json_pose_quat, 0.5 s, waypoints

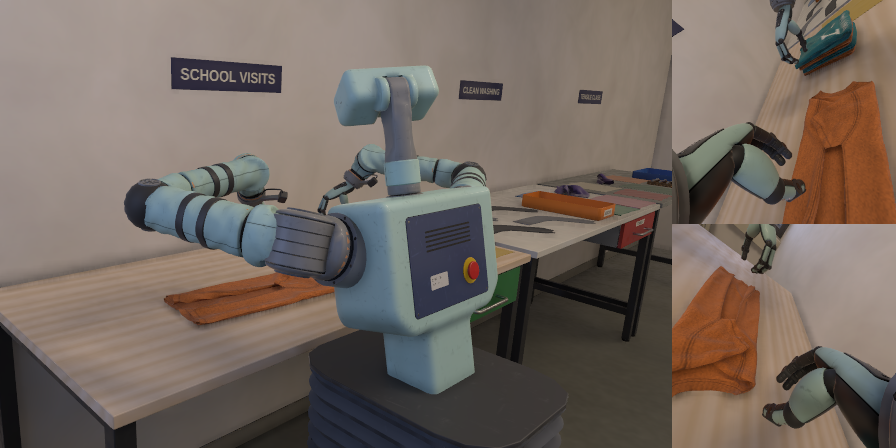R 572 -317 957, -1 0 -100, 64 77 0, 30, tips 12 18 105, 18 61 105, 3 61 106. L 524 -8 962, 0 1 -100, -72 70 0, 30, tips 13 -18 105, 18 -60 106, 4 -61 105. Base. Camera -558 827 1336, 68 -69 -24, -70 -71 5
{"right": {"position": [0.572, -0.317, 0.957], "rotation": [0.004, -0.339, -0.941, 0.001], "gripper": 0.030, "thumb": [0.012, 0.018, 0.105], "index": [0.018, 0.061, 0.105], "middle": [0.003, 0.061, 0.106]}, "left": {"position": [0.524, -0.008, 0.962], "rotation": [0.003, -0.390, 0.921, 0.004], "gripper": 0.030, "thumb": [0.013, -0.018, 0.105], "index": [0.018, -0.060, 0.106], "middle": [0.004, -0.061, 0.105]}, "base": [0.000, 0.000, 0.000]}

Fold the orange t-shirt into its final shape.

{"right": {"position": [0.601, -0.272, 0.901], "rotation": [0.000, -0.121, -0.993, 0.001], "thumb": [0.013, 0.019, 0.104], "middle": [0.004, 0.061, 0.105]}, "left": {"position": [0.462, -0.182, 0.907], "rotation": [-0.003, -0.129, 0.992, 0.001], "thumb": [0.013, -0.018, 0.104]}}
